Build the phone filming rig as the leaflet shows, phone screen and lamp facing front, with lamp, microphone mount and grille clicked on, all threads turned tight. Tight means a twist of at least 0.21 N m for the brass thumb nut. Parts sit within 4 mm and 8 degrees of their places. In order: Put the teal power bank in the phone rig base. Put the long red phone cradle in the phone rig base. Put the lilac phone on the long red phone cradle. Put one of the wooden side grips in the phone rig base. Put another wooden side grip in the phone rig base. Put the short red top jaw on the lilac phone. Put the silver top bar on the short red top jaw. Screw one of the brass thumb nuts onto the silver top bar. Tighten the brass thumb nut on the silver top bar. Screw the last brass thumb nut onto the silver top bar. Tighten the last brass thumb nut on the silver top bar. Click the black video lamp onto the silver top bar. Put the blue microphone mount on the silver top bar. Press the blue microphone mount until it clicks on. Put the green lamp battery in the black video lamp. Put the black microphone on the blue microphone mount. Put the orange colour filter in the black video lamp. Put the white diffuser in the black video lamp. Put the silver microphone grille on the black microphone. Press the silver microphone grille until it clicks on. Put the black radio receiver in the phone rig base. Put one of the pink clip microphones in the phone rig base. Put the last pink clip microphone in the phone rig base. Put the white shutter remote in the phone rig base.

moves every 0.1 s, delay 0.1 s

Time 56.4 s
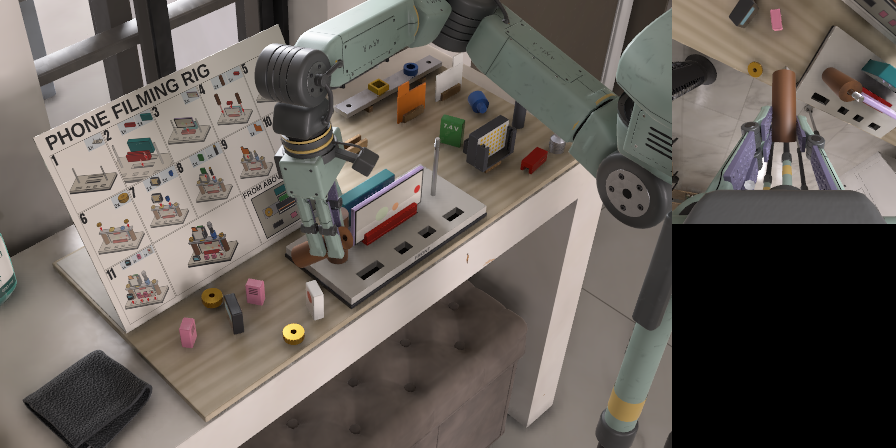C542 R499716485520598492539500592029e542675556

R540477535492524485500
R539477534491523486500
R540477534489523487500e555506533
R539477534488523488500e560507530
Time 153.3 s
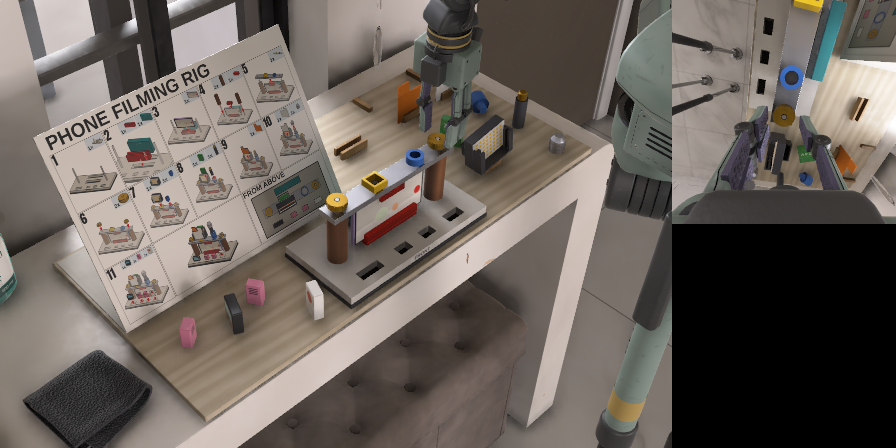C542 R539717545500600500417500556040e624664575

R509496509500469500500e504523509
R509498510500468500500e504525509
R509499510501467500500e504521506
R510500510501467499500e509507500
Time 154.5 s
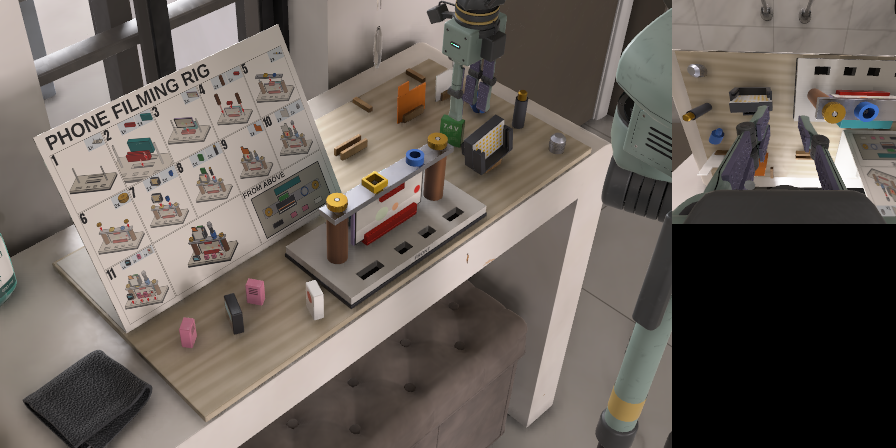C542 R550716557500600500432500427037e636674575

R509501510500466500500e512498494
R509502510500466500500e511500495
R509503510501467500500e511499494
R509504510501467500500e511502495
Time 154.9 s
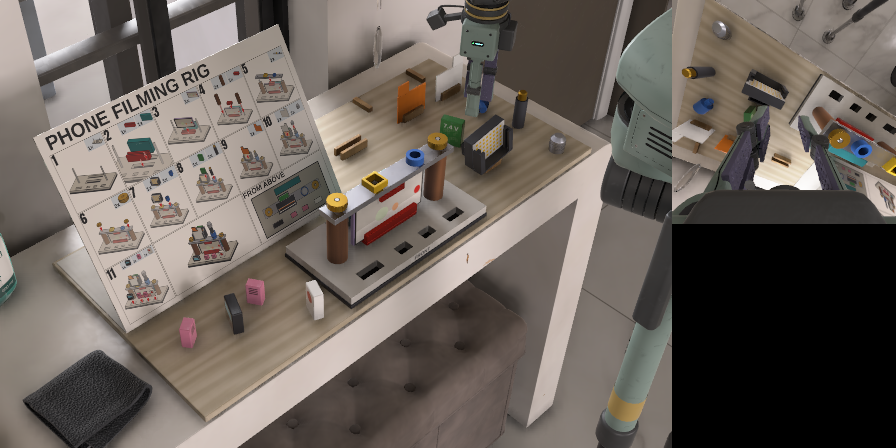C542 R554716561500600500474500403037e641675573

R509504510500467500500e510504496
R509504510500468500500e511502495
R509505510500469500500e510502495
R509507509500470500500e511499493
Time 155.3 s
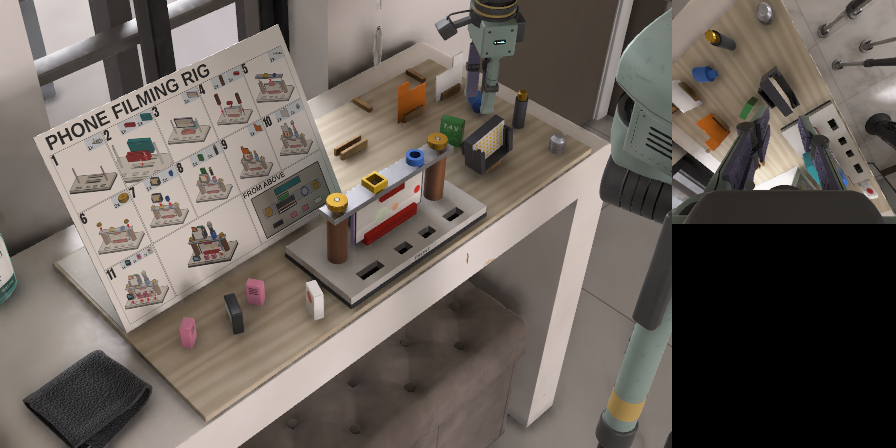C542 R557717565500600500514500401037e646676571

R508509508500471500500e510503495
R507512508501474500500
R506515507500478500500e507509499
R504520504500486500500e506501496
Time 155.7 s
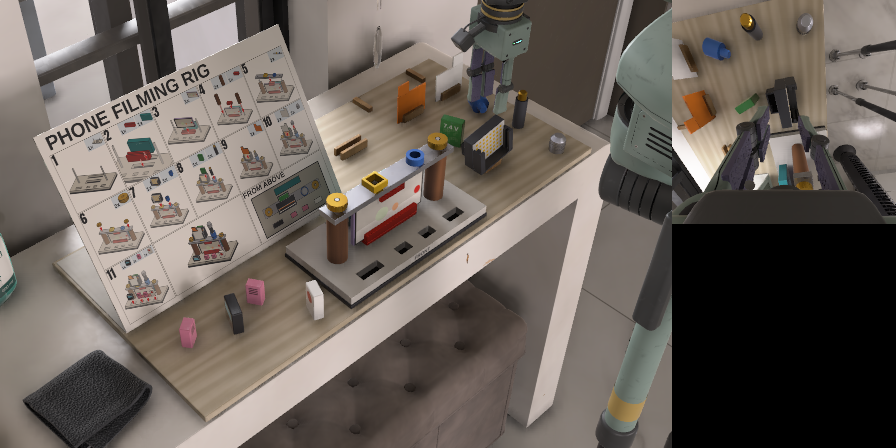C542 R561721569500600500557500418037e650678569

R502522502500493500500e505499496
R501515500
R500506500
hold
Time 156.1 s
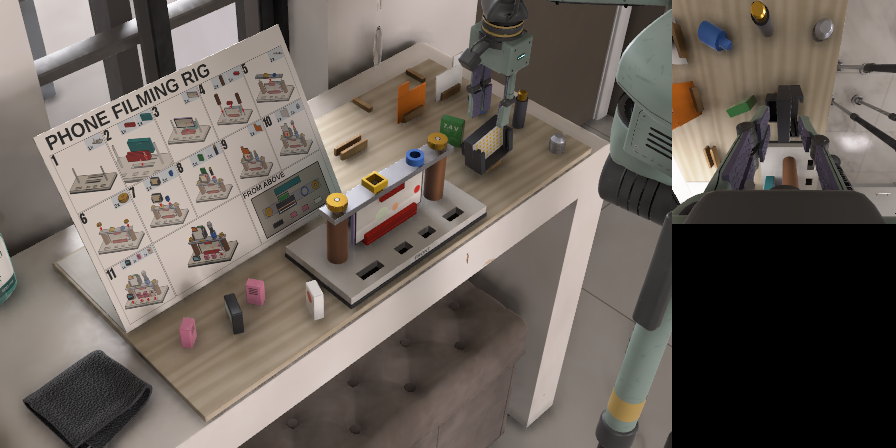C542 R562729570500600500568500426037e652679568

hold
R497495498503500497500
R495491495506500494500
R492491492508500492500
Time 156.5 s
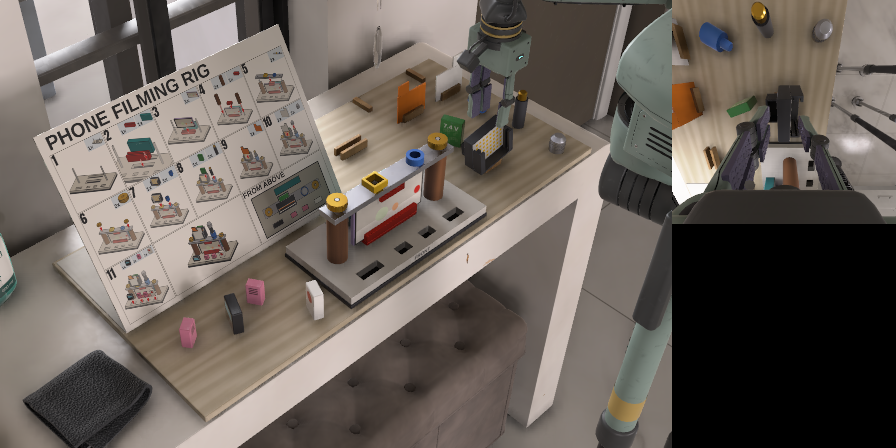C542 R562728570502600502567500426037e651678569

R492496492509500491500
R494504495506500493500
R497510498503500497500
R500509499501500499500
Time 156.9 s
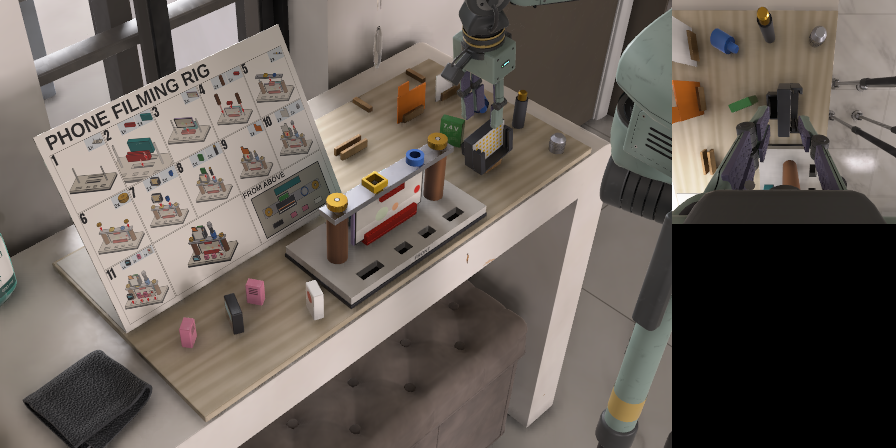C542 R559728567513598512567500426037e641668571

hold
hold
hold
R500507502
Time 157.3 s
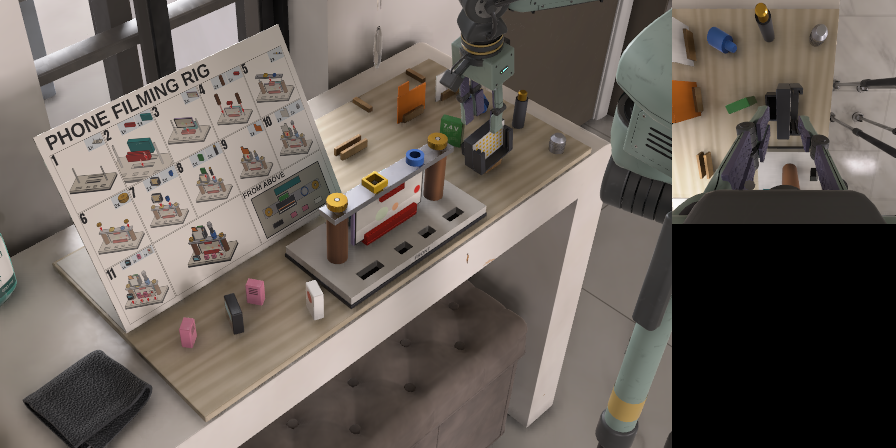C542 R559729567513598513568501426037e640669571

R501514502
R502518502
R502518502
R502517503
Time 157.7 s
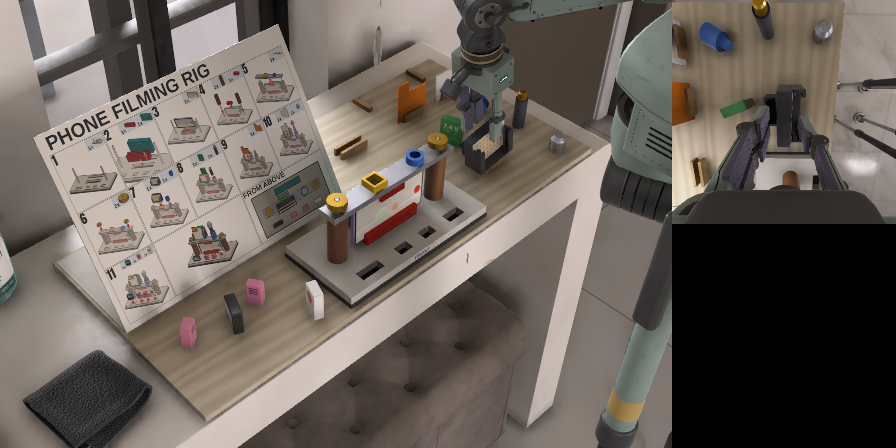C542 R559735568513598513568500426037e641671572

R502516502
R502510501
R501504500
hold
